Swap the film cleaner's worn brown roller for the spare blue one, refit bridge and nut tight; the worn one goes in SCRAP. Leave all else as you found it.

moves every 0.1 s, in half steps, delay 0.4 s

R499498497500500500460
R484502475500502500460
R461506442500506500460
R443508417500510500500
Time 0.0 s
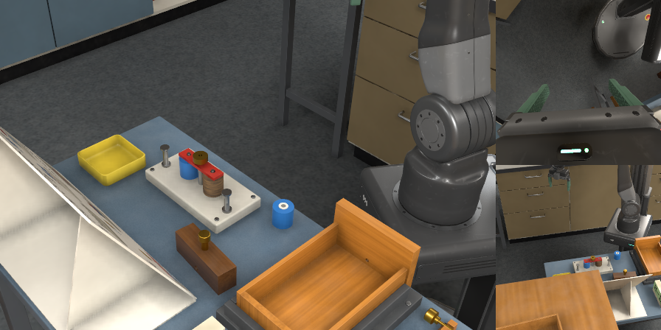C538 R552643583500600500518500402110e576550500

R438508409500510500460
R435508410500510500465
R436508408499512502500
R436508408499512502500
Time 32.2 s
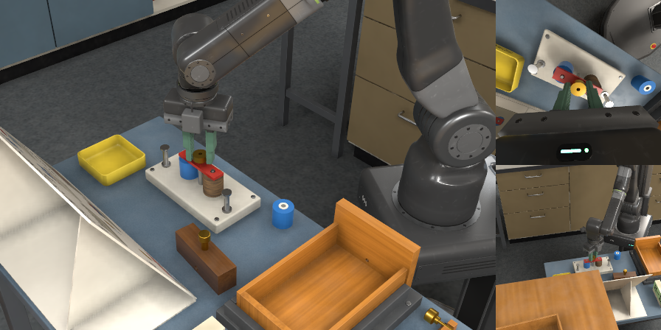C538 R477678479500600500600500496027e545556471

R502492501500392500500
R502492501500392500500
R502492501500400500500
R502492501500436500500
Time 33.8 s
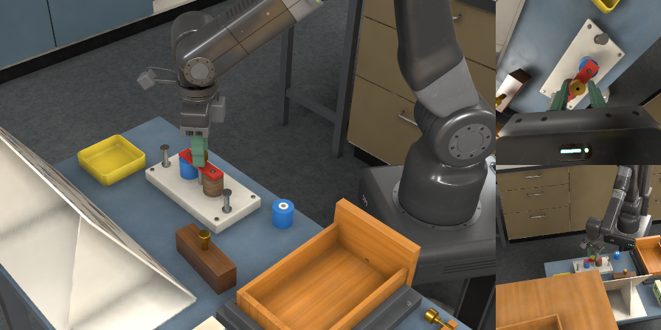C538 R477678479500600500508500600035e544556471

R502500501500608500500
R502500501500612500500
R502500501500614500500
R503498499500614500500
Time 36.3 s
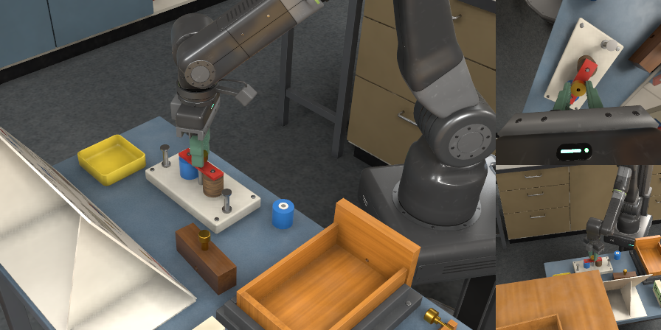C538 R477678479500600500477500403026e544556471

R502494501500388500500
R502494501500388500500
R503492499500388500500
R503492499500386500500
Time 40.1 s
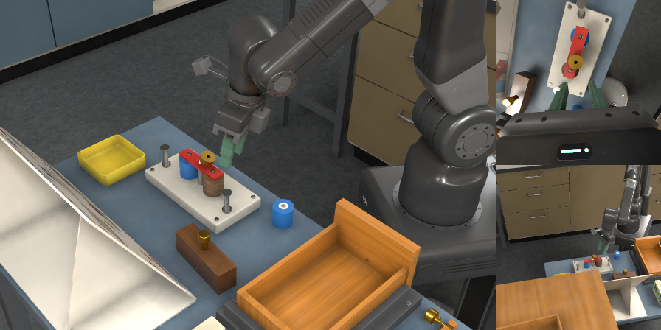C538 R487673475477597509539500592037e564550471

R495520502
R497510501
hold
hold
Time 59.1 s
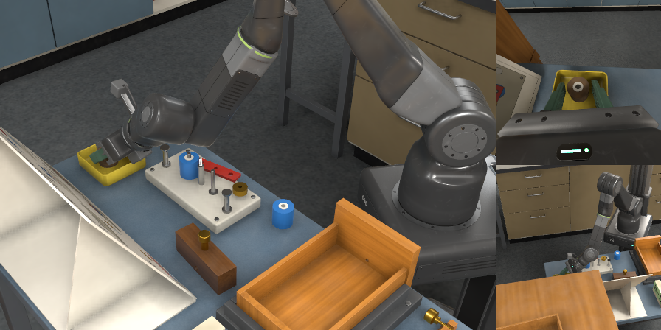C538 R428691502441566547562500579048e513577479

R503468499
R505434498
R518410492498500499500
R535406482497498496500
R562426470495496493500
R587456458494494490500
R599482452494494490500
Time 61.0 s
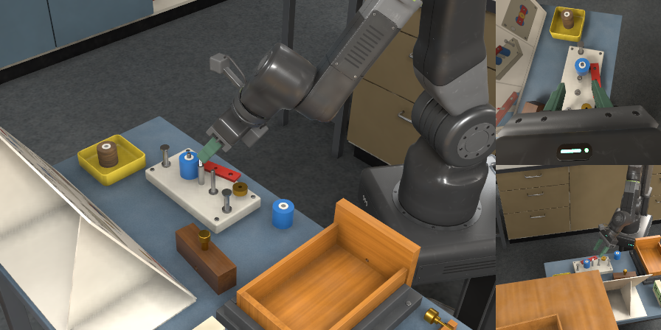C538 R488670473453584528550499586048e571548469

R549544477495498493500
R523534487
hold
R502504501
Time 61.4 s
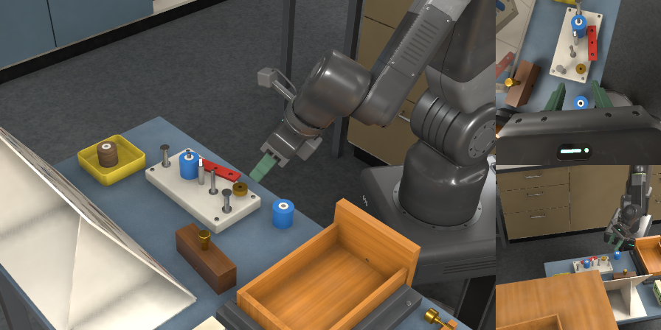C538 R509673462458588522546500589048e581547471

hold
hold
hold
hold
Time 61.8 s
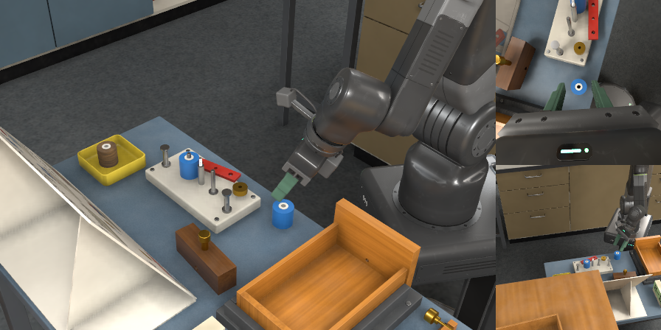C538 R514678460460590520545500589048e578547469

hold
R497500501
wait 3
R497520501500500500503
R497542501
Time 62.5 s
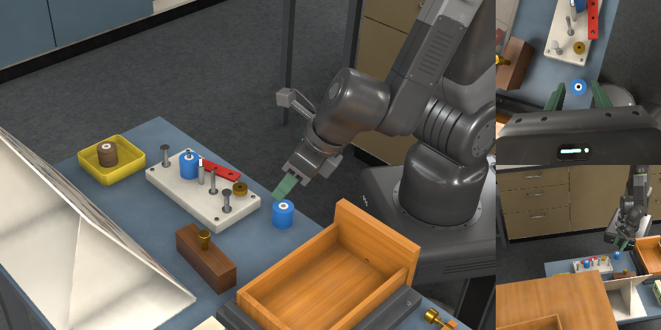C538 R513678460461590520545500589048e577548469

R498556499
R499558497
R501548498
R502532501
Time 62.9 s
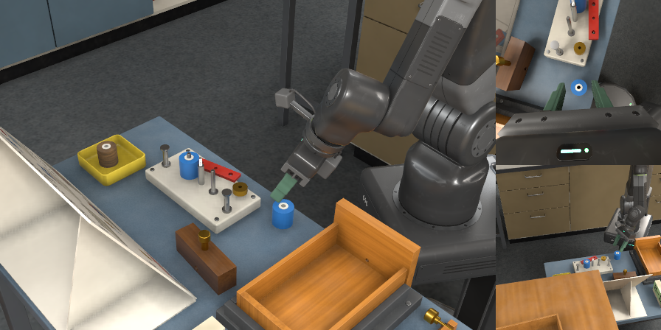C538 R513681460461590520545500589048e571549465

R502514501
R502504501
hold
hold
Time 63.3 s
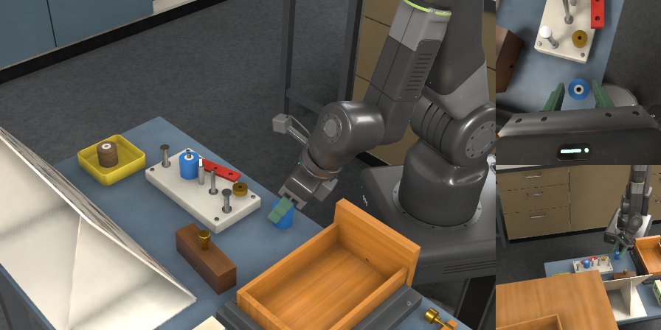C538 R513692460461590520546500589051e556553461

R500500500500500500477
hold
hold
R500498500
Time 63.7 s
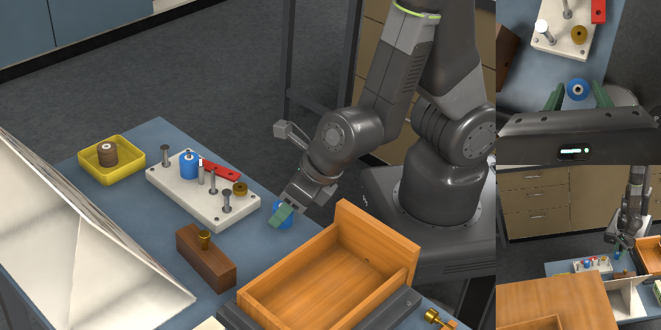C538 R513693460461590520545500589051e555553461

hold
hold
hold
R499474502
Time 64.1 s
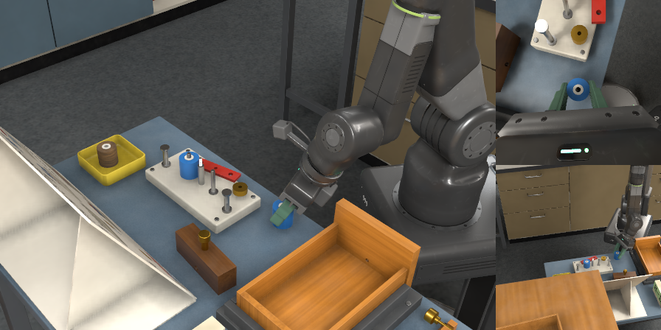C538 R513693460461590520545500589037e555553461

R499448502
R499442502
R496448503
R491452504
R490450506
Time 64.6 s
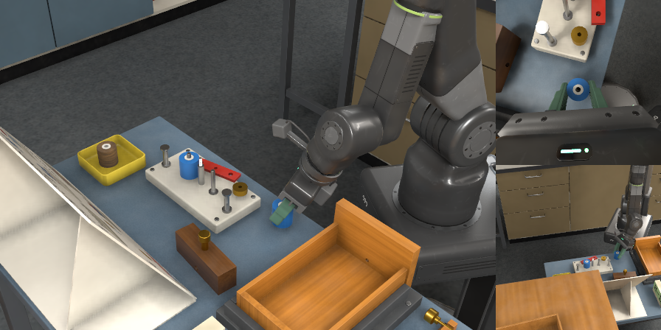C538 R512690460461590520545500589037e563551462

R472442514500504500500
R449438522500506500500
R428454531500506500500
R414474537502508501500
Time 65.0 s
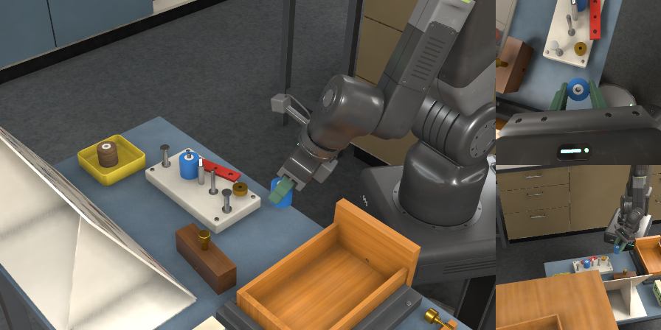C538 R511679461461590520545500589037e577547469

R407494541502510501500
R411508538502510501500
R431522531502506501500
R455530521502504501500
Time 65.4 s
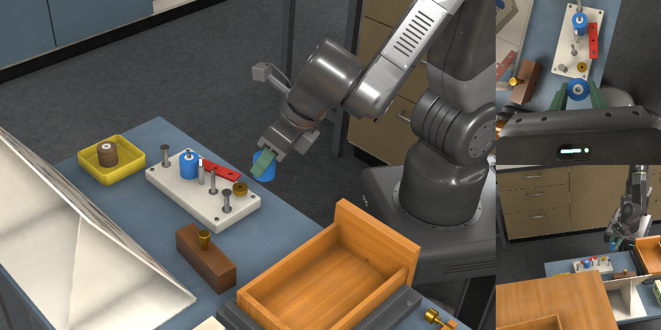C538 R500668466462590520548501587037e578547472

R478522511
hold
hold
R502498501
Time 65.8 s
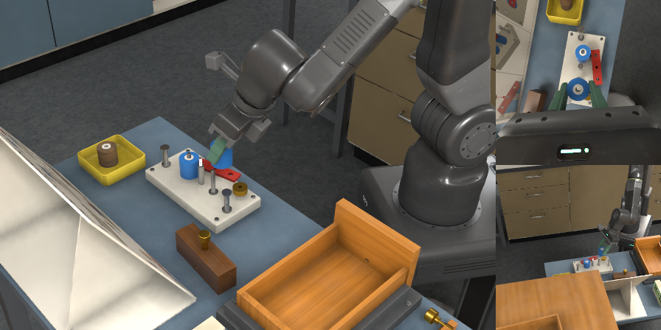C538 R484671473464590523553500585037e563550468

R500500500
R500506500
R502512501
R502516501
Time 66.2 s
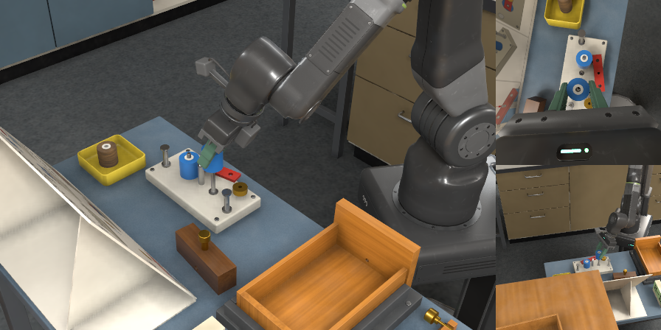C538 R482673474463590524554500584037e562550468

R502518501
R500526500
R502534501
R500538500
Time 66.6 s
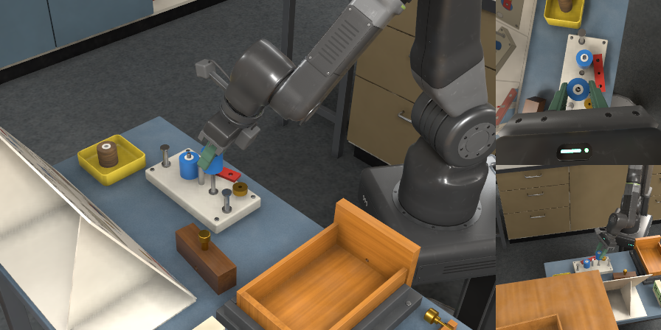C538 R482674474463590524554500584037e560551467

R500538500
R502532501
R502522501
R502510501
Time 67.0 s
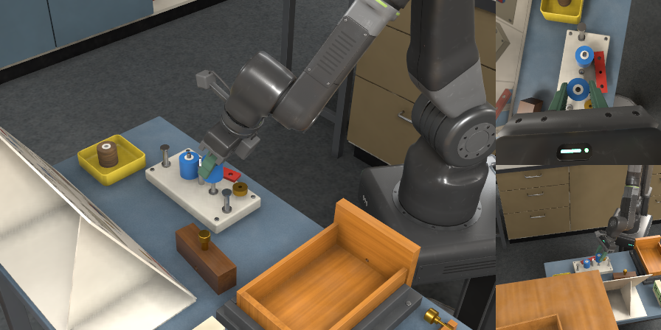C538 R482681474463590524554500584037e553553465

hold
hold
hold
hold
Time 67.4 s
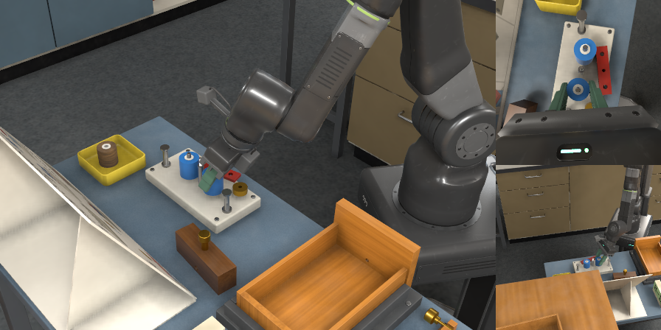C538 R482687474463590524554500584037e548555465

hold
R502498501
hold
hold
R502498501500500500510
R502498501500500500508
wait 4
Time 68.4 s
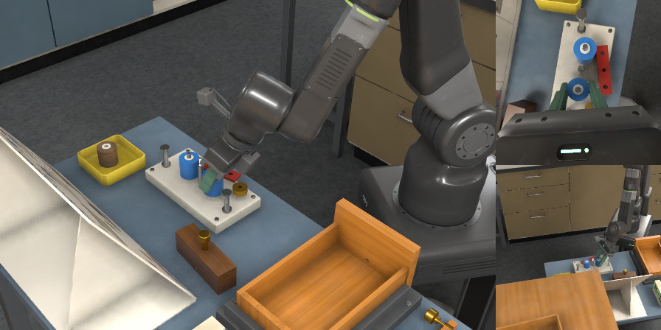C538 R482687474463590524554500584037e548555465

R502472501
R501446503501500503500
R503432511504500509500
R501434523510500515500
R500456530512500516500
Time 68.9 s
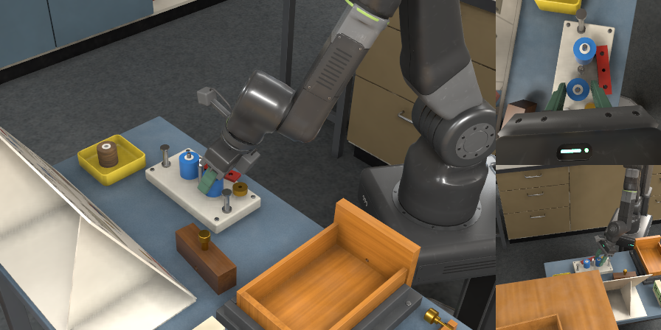C538 R482686474463590524554500584045e550554465

R499480527510498515500
R499494527509498516500
R500496525509500516500
R500498525509500516500
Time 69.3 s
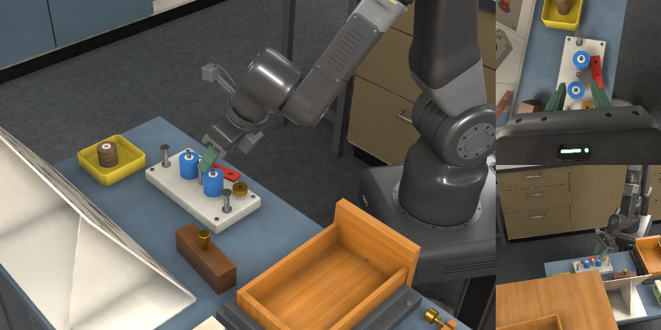C538 R482673477457586528554500584045e562550469

R501500523510498515500
R503502524510498515500
R501504523508500515500
R500520521508500514500
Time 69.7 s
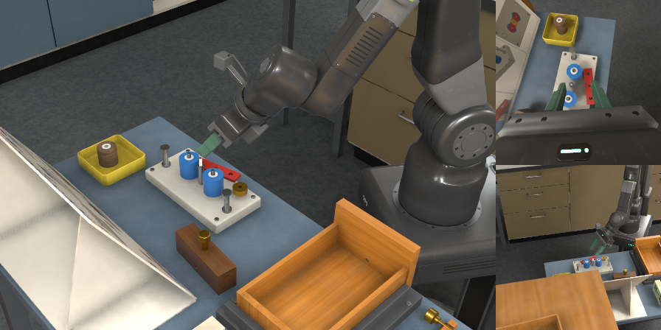C538 R482671483447578533553500585045e561550472

R500536516508498511500
R500528509503498506500
hold
hold
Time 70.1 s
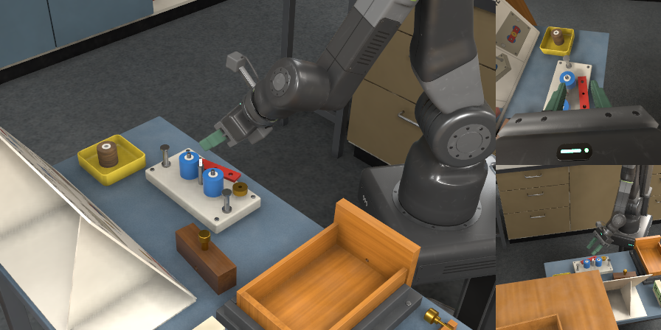C538 R482672488439569538553500585045e556552476

hold
R500522500499500502487
R500544500
R500554500500498500500
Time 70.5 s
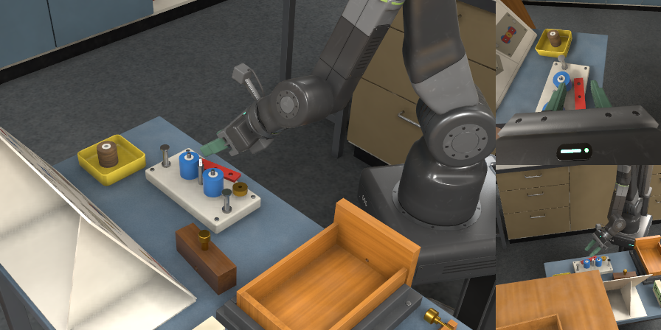C538 R482677490436566540553500585045e550553477

R500546500
R503534499
R503524499
hold
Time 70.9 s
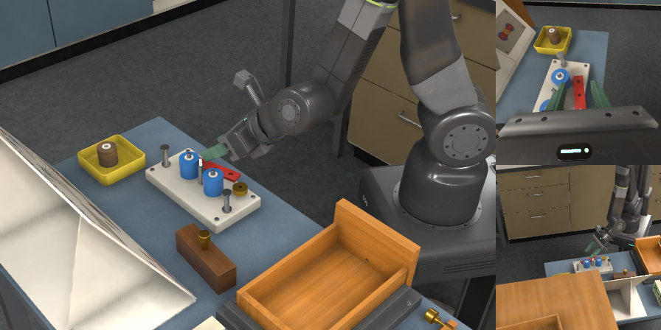C538 R482683490436566539552500585032e540558479

hold
hold
R500500500
R500500500500500500481
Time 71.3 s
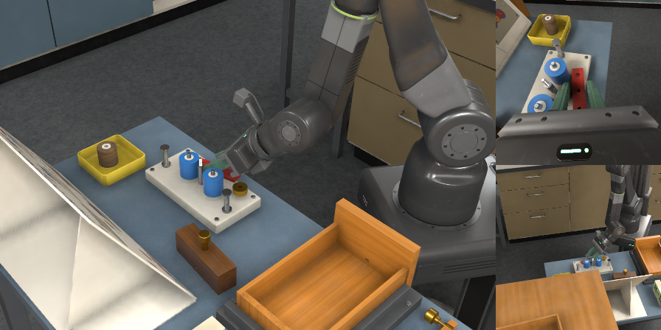C538 R482690490436566539552500585032e533562480

hold
hold
hold
hold
hold
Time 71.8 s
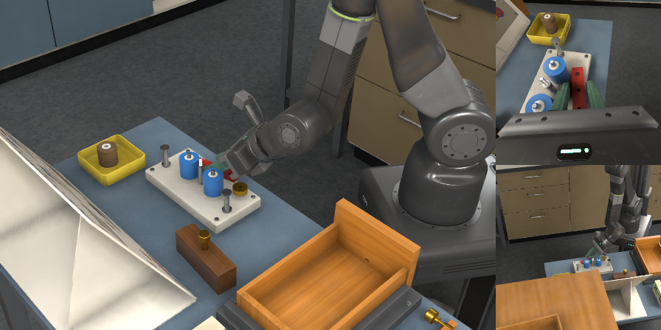C538 R482690490436566539552500585032e533562480

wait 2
R503468499
R501436498
R500414496500504500500
R494414490502510501500
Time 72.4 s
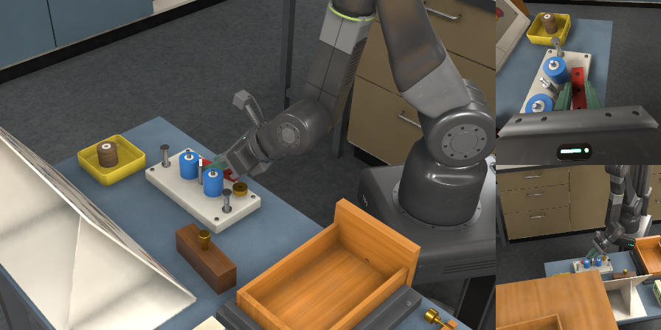C538 R482690490436566539552500585023e533562480

R484440475502520501500
R476476464500530500500
R475506462500532500500
R481518467500528500500
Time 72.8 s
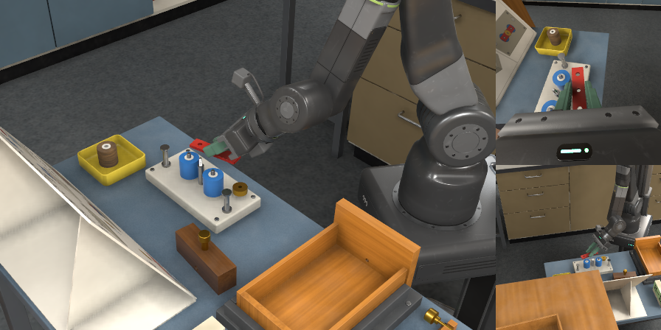C538 R481674489437566541555500584023e553553475

R492514482500518500500
hold
R502500501
hold
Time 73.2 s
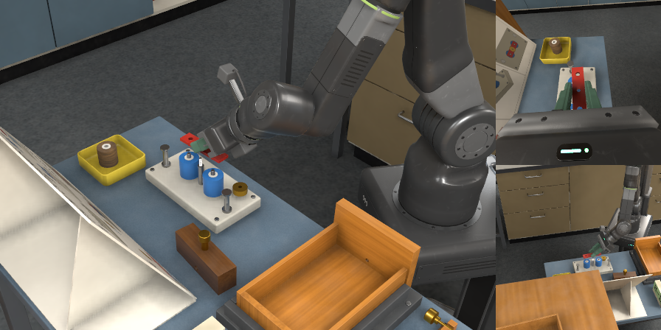C538 R476673481447566553571500571023e548555464

hold
R502504501
R502508501
R500512500
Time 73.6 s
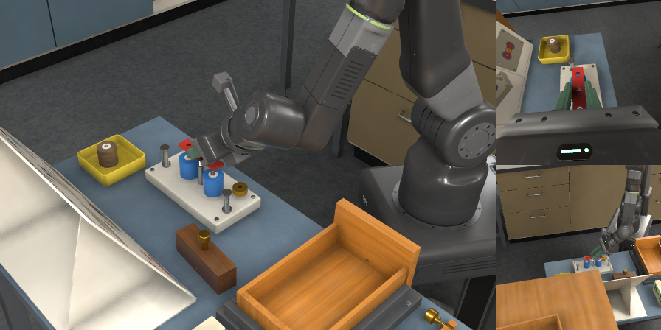C538 R476674480448566555573500569023e547556462

R500512500
R502512501
R502512501
R502512501
R502512501
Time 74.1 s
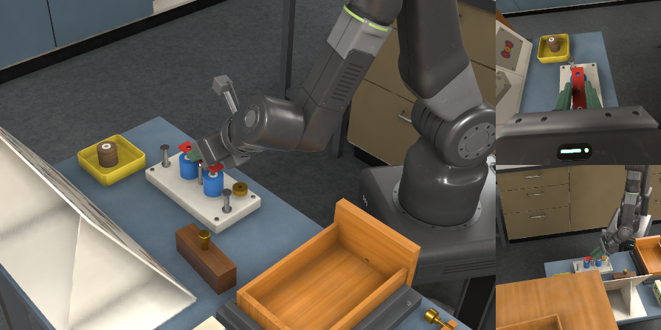C538 R476676480448566555573500569023e544557462

hold
hold
hold
R502500501500500500511
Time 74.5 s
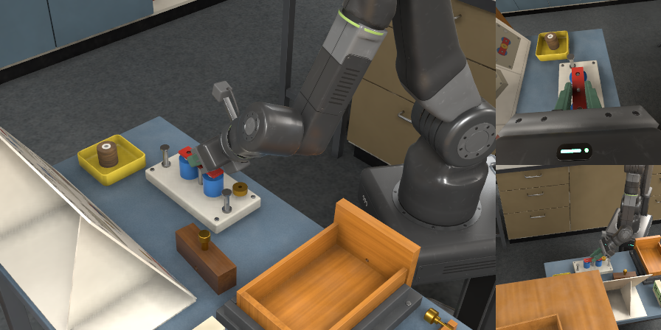C538 R476679480448566555573500569023e542558461

hold
hold
hold
hold
hold
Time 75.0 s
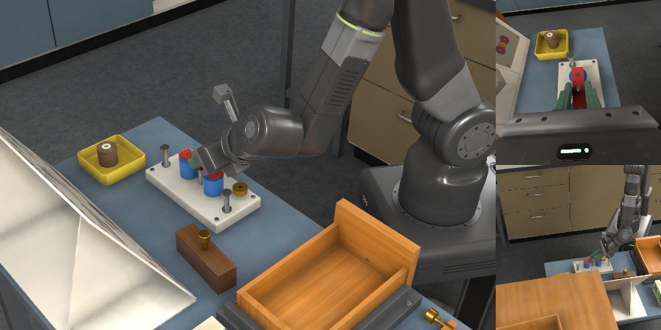C538 R476680480448566555573500569023e541559461

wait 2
R502474501500498500500
R504454500499498497500
R514456496491494488500
R521472491485490478500
R525486488482488474500
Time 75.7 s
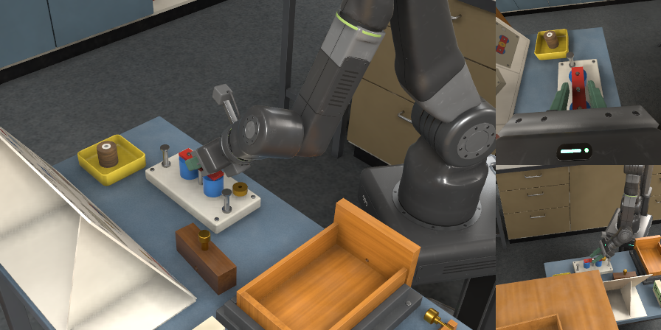C538 R476678480448566554572500569034e543558462

R526496487480488473500
R525502488480488473500
R526502489480488473500
R526504489480488473500
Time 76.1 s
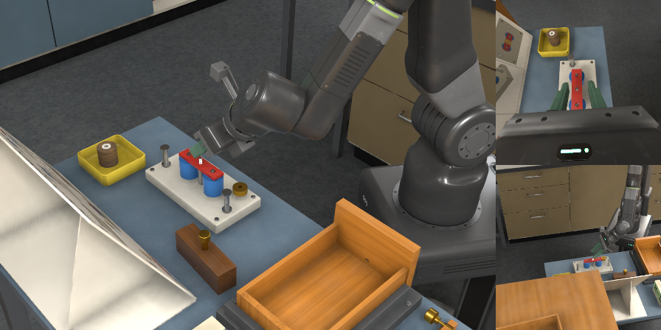C538 R480671479454577545568497574034e556552465

R527504488480488473500
R527504488481488472500
R529504489481486472500
R529506489479486472500
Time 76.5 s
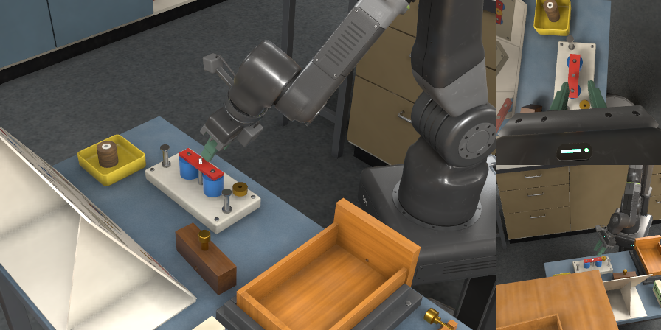C538 R485672476467590528560497580034e563550468

R529510489479488472500
R527524488480488473500
R525538488483488477500
R515550494490494485500
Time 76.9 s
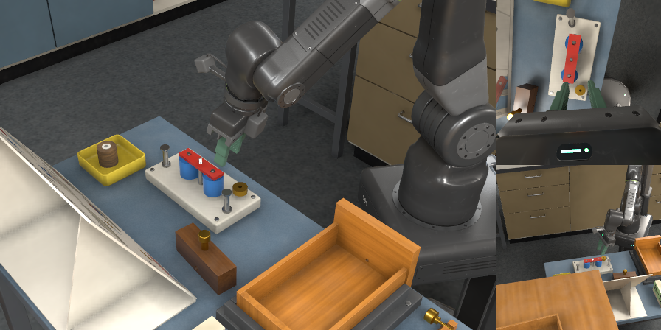C538 R491673474484598512552498586034e564550470

R505554498
R503536499
hold
hold
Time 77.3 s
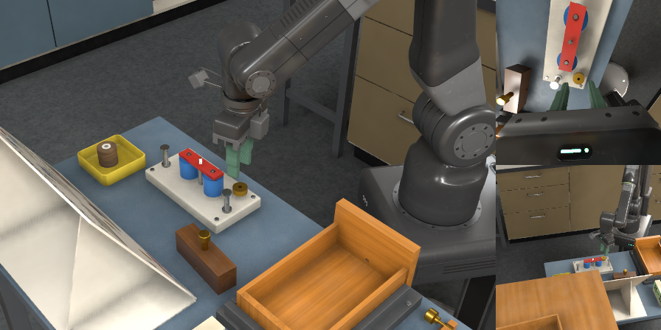C538 R495680472499600500545501589034e556552469

hold
R500512500
R500524500
R502528501
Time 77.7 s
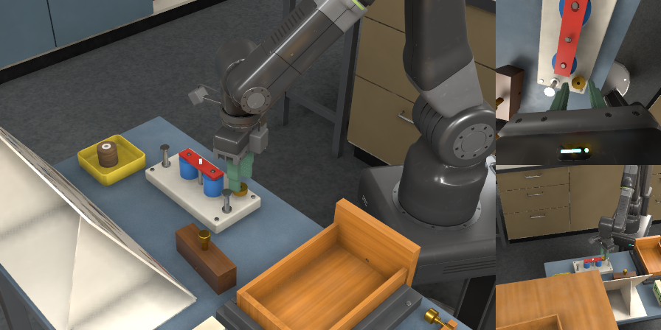C538 R495685472500600500545500589034e552553468

R502524501
R502514501
hold
hold
